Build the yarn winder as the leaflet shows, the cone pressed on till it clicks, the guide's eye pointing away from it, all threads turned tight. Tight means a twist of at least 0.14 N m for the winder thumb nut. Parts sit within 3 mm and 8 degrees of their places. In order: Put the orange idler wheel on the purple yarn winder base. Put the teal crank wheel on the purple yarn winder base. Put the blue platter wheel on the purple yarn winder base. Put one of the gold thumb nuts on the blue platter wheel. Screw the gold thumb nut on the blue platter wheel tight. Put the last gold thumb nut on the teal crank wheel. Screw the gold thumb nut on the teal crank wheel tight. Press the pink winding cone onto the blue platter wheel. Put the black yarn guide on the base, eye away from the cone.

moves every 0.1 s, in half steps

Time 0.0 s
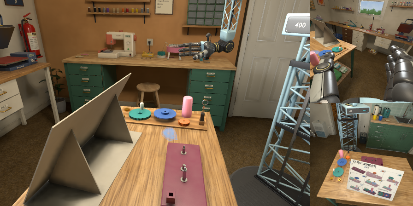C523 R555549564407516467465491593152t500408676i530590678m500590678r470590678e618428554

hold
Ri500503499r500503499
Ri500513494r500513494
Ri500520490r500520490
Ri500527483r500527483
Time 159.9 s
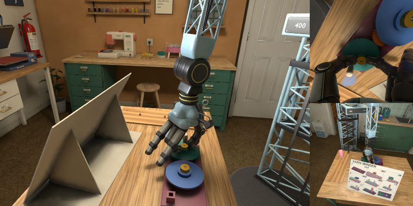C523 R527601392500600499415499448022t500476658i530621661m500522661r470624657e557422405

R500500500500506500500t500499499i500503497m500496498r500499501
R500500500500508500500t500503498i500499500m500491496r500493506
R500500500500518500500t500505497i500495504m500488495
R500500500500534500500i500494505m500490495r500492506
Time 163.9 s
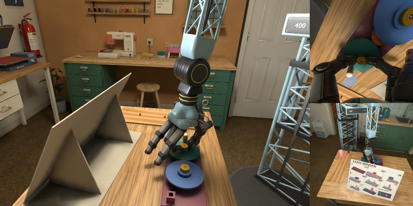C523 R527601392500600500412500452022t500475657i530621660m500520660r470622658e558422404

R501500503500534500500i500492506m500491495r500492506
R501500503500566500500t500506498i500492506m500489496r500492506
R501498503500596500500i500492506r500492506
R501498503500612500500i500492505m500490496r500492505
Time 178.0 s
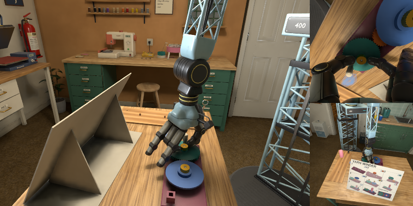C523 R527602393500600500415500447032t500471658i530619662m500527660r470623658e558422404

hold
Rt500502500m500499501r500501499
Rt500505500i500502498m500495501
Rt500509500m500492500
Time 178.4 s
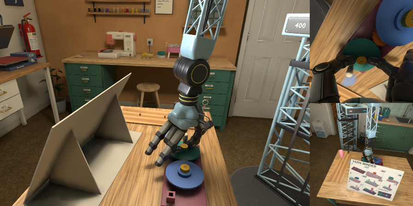C523 R527602393500600500415500448027t500474658i530623658m500524661r470624657e558422404

R500500500500502500500t500504500m500495500
Rt500503500
R500500500500506500500t500499499i500502498m500496498r500499501
R500500500500514500500t500502498i500499501m500492496r500495505
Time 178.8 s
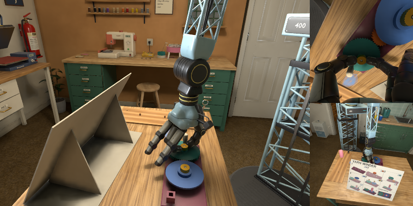C523 R527602393500600500413500451022t500476658i530622660m500522660r470624657e558422404

R500500500500542500500t500504496i500494505m500488494r500493506
R499500502500574500500i500492507m500490495r500493506
R499500502500598500500t500506497i500491507m500489495r500492506
R500498500500602500500t500506498i500493505r500492506
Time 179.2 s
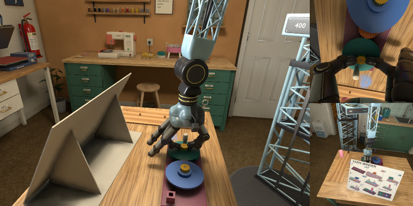C523 R527602393500600500400500504020t500476657i530612667m500519659r470615665e559423401

R501498498499568502500i500495503m500490496r500492506
Ri500497502r500492505
R500498500500504500500r500492505
hold
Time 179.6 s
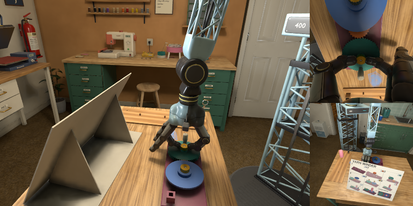C523 R527602393500600499403500525020t500476657i530605672m500520660r470605671e560422399

Rr500494503
Rt500508496i500503498m500488494r500496502
Rt500512494i500504497m500481490
Rt500514493i500503498m500478488r500497501
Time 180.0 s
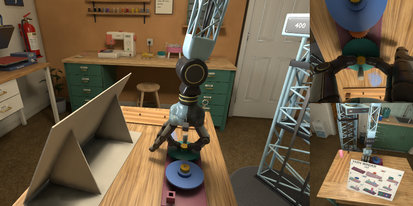C523 R527602393500600499403500524019t500477657i530606672m500519659r470601674e560422399

Rt500515493m500477488r500496502
Rr500496502
Ri500502498r500496501
Rr500497501
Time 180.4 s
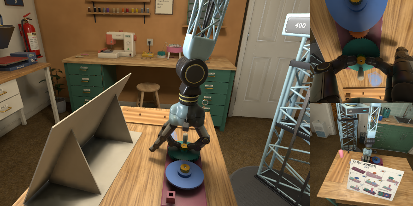C523 R527602393500600499403500524019t500477657i530605672m500519660r470595676e560422399

R500500500500502500500
R500500500500514500500
R500500500500526500500
R500500500502534501500
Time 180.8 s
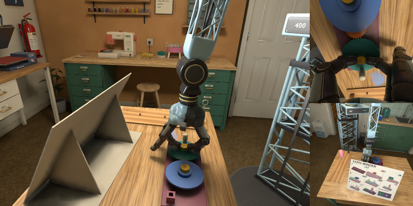C523 R527602393499600500406500535019t500477657i530602674m500519660r470595676e560422398

R500500500502536501500
R501500498500538500500
R499500497500538500500
R497498497500536500500
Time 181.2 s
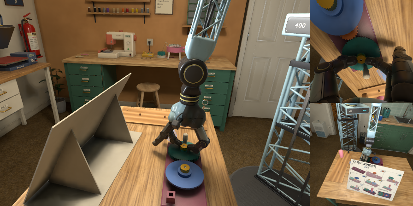C523 R528602393500600500419500559017t500478657i530602674m500518660r470595676e561423395

R497498497500536500500
R497500497500536500500
R495500496500538500500
R495498496500538500500
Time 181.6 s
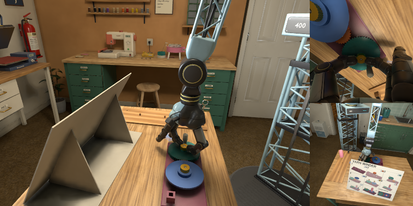C523 R528602393500600500437500577018t500478658i530602674m500518659r470595676e563423393

R495498496500538500500
R495500496500538500500
R494500494500536500500t500513493m500480489
R495498496500536500500t500510494m500483491
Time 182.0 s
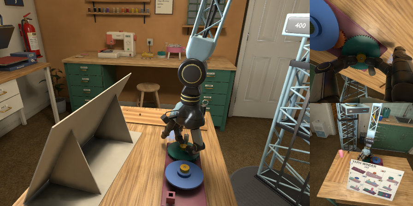C523 R529602393500600500458500591016t500478657i530602674m500517659r470595676e564423390

R493500496500534500500
R492500497500522500500
R492498497500510500500
hold
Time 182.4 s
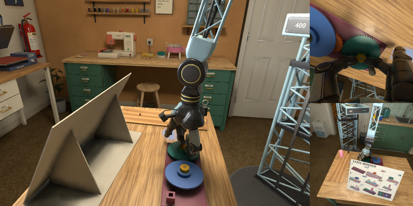C523 R529602393500600500471500596016t500478657i530602674m500518659r470595676e565423388

hold
R500500500500500500500
hold
hold
hold
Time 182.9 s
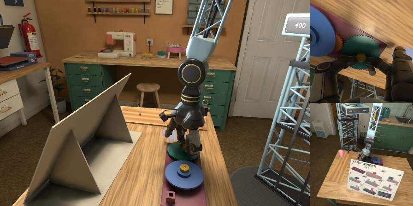C523 R529602393499600500471500596016t500478657i530602674m500517659r470595676e565423389

R500500500500500500500
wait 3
R496500499t500508496i500504497m500488494
R492498497t500502499i500501499m500496499
R492498497501500498500t500499500i500501500m500500501
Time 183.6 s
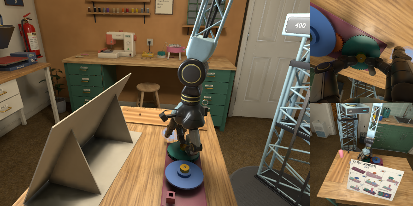C523 R529602393499600500470500596017t500478657i530600675m500518660r470595676e565423388

R492500497501496498500m500500499
R494500498500484500500t500499499m500500499
R496500499500468500500m500500499
R496500501500434500500t500497500i500505497m500503500r500506497
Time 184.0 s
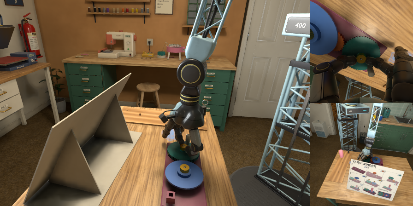C523 R528602393500600500459500591021t500476657i530602674m500520660r470595676e564423389

R496500499500404500500t500493500i500511493m500507500r500514492
R496498499500388500500t500493501i500516489m500507500r500520489
R498498499501386498500t500496501m500505500r500520488
R501500498499386497500t500500501i500510492m500501500r500515489
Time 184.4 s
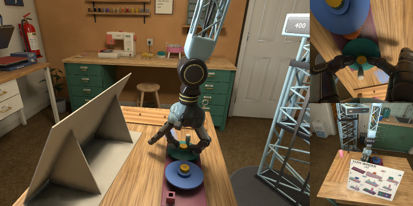C523 R527602392499600500408499538034t500470658i530615665m500527660r470615665e561422396

R501500498498386499500i500508493r500509493
R500500500498386499500i500505496r500505495
R500498500500394500500t500501500i500505496r500503497
R500500500500434500500i500505496
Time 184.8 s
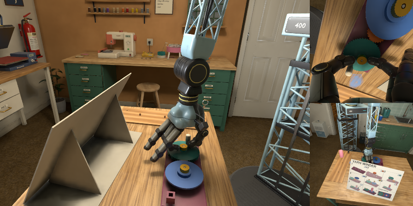C523 R527601392500600500409500458033t500471658i530622660m500527660r470623658e558422404

R500500500500476500500
hold
hold
Rt500503500m500497500
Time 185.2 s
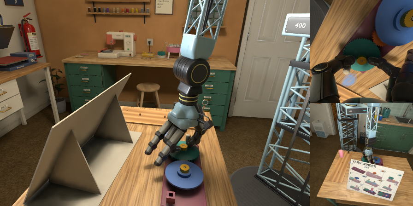C523 R527601392500600500414500448033t500471658i530625657m500527660r470624657e558422404

R500500500t500507500m500493500
R498500499t500510500m500490500
Rt500501499i500499501m500497499r500500501
Rt500504497i500496504m500491495r500496504
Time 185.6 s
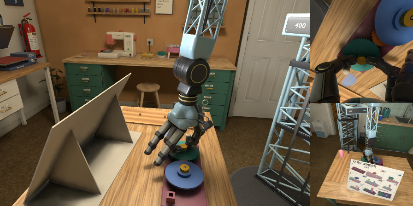C523 R527601392500600500414500449022t500476659i530625657m500521661r470624657e558422404

Rt500509493i500493506m500483489r500493506
Rt500513492i500492507m500479487r500493506
Ri500491507m500480489r500492506
Rt500514494i500493505m500478489r500492506
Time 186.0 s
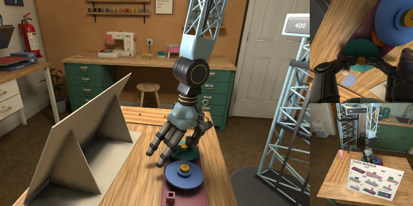C523 R527602392500600500414500449019t500478656i530615665m500520658r470617664e558423404

R500498500i500494504r500492506
Ri500495503r500492505
Ri500494504r500492505
Ri500494504r500494504
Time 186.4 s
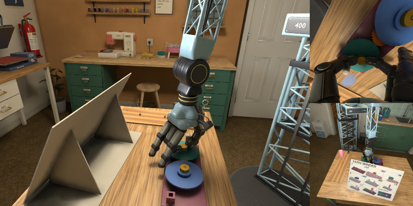C523 R527602392500600500414499449019t500478657i530607670m500520659r470606671e558422404

Ri500495503r500493504
Ri500498501r500496502
hold
R500500500500502500500i500499500r500498501
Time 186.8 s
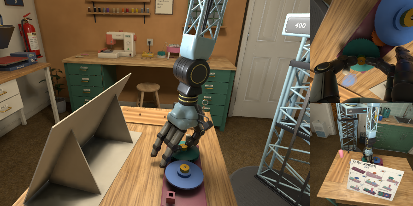C523 R527602392500600500414499449019t500478657i530603673m500520659r470601674e558422404

R500500500500510500500
R500500500500524500500i500497501r500497501
R500500500500534500500i500496502
R500500500500536500500
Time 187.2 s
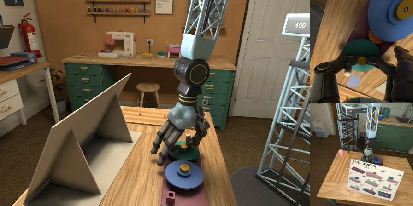C523 R527602392499600500407499464019t500478657i530599674m500520659r470597675e558422403

R497500501500532500500i500496502m500477488r500497501
R500500500500490500500
hold
hold
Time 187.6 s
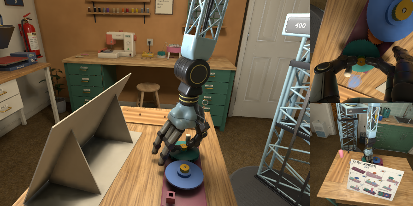C523 R527602392499600499407499463019t500478657i530596676m500520659r470595676e558422403

R499500504
Rt500514493i500498500m500478488
Rt500508496i500499500m500486494
Rt500501499i500501500m500497499
Rt500499500m500499500
Rm500500499
Rt500499500m500500499
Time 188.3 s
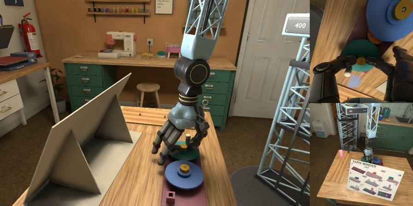C523 R527602392499600499407499463023t500475657i530597676m500522659r470595676e558422403

Rm500501500
Rt500496500m500503500
Rt500493500i500513493m500507500r500513493
Rt500492500i500520488m500508500r500517491
Rt500496500i500519487m500504500r500517490
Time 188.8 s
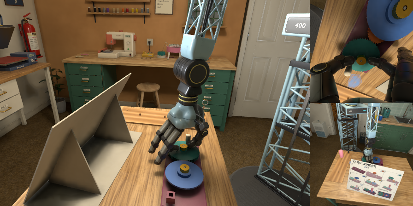C523 R527602392499600499407499463036t500469657i530611668m500529660r470608669e558422403

Rt500499500i500514489r500515489
Ri500510492r500513490
Ri500507494
Rr500506496
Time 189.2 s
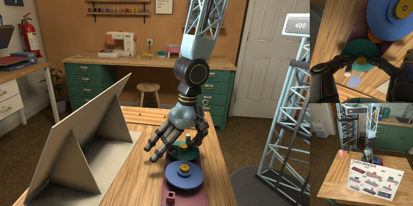C523 R527602392499600499407499463037t500469657i530623658m500529660r470622659e558422403

R500498500r500503498
Ri500504496
R500492500i500505496
R500478500
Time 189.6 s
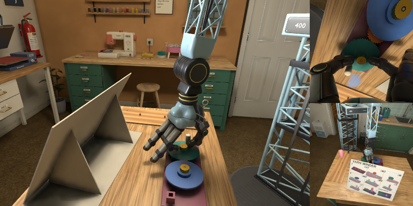C523 R527601392499600499407499463037t500469657i530623659m500529660r470625657e558422403

R500460500
R500440500i500501499
R500430500
R500432500
